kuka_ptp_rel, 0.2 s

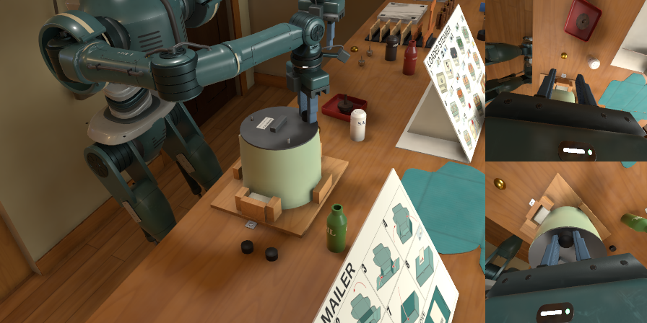R joints 93 7 -91 74 -87 90 11, 497 19 189, 0 0 -100, 83 -56 0, 27. L joints 113 58 -103 109 -76 93 -41, 427 267 255, 0 1 -100, 100 -1 0, 38. Torso joints 395. Base. Camera 883 -836 761, -45 66 -60, 86 50 -10

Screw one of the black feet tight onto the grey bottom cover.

R: PTP_REL {A1 0.16, A2 0.16, A3 -0.26, A4 0.13, A5 0.28, A6 -0.41, A7 25.57}
R: GRIP(0.4)
